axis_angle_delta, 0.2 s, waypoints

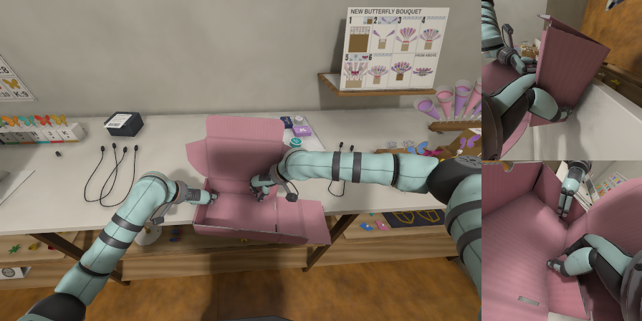R 499 -99 848, 1 -1 -100, 38 93 0, 0, tips 26 33 103, 17 36 103, 4 35 100. L 497 78 839, 46 -9 -88, 10 99 -5, 11, tips 11 -28 103, 18 -51 105, 3 -53 104. Base. Camera 144 -9 1369, 71 -6 -70, -7 -100 1

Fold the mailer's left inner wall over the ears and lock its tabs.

right position: 0.1 0.3 -0.5; rotation: 0.43 0.90 0.01 0.6; thumb: -0.8 2.9 -1.6; index: -0.2 -1.6 -0.9; middle: 0.0 0.0 0.0
left position: 0.2 1.3 -0.8; rotation: -0.23 -0.40 0.89 2.3; gripper: 0.0; thumb: 0.3 -0.8 -0.2; index: 0.0 0.6 -0.2; middle: 0.0 0.2 0.0
base: 0.0 0.0 0.0
